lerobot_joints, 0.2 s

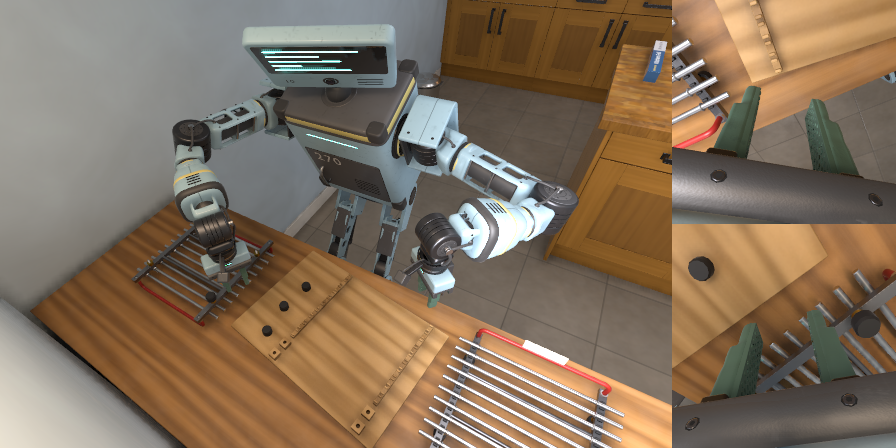R joints 124 14 -107 74 -77 79 0, 573 -63 945, 1 0 -100, 84 -53 1, 38. L joints 86 78 -52 120 90 -101 0, 396 398 985, -1 0 -100, -66 -75 1, 38. Torso joints 428. Base. Camera 910 525 1754, -57 -41 -71, -52 85 -8
{"right_j1.pos": 123.8, "right_j2.pos": 13.7, "right_j3.pos": -106.8, "right_j4.pos": 73.8, "right_j5.pos": -77.2, "right_j6.pos": 78.6, "right_j7.pos": -0.1, "right_grip.pos": 34, "left_j1.pos": 85.8, "left_j2.pos": 77.8, "left_j3.pos": -52.3, "left_j4.pos": 120.3, "left_j5.pos": 90.3, "left_j6.pos": -101.3, "left_j7.pos": -0.3, "left_grip.pos": 35, "t1.pos": 427.6, "forward.pos": 0.0, "left.pos": 0.0, "turn_left.pos": 0.0}

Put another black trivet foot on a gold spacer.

{"right_j1.pos": 124.0, "right_j2.pos": 8.2, "right_j3.pos": -106.1, "right_j4.pos": 75.5, "right_j5.pos": -77.2, "right_j6.pos": 78.2, "right_j7.pos": 0.5, "right_grip.pos": 34, "left_j1.pos": 85.9, "left_j2.pos": 77.9, "left_j3.pos": -52.3, "left_j4.pos": 120.3, "left_j5.pos": 90.3, "left_j6.pos": -101.3, "left_j7.pos": -0.4, "left_grip.pos": 35, "t1.pos": 427.5, "forward.pos": 0.1, "left.pos": -0.2, "turn_left.pos": 0.0}
